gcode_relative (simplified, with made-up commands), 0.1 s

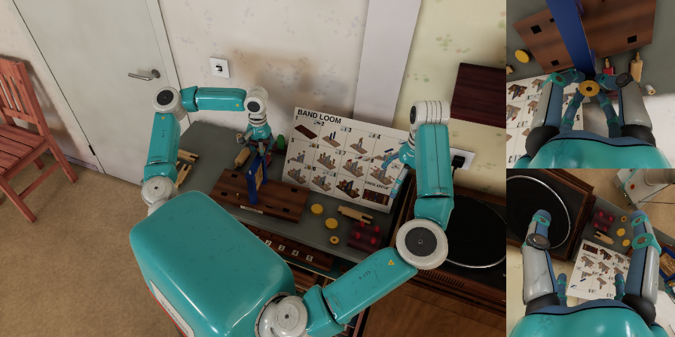R 525 -248 359, 0 0 -100, 1 100 0, 126, tips 0 -73 123, 72 0 123, 0 72 123, -72 0 123. L 451 253 205, 0 -1 -100, -80 60 0, 25, tips 0 17 122, 20 0 123, 0 -21 123, -18 0 122. Base. Camera -191 -486 1125, 44 54 -72, 72 -69 -8

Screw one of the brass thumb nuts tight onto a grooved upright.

T2 G91 G1 X0.1 Y0.4 Z0.1 A-0.2 B-0.1 C-0.5 S10.0
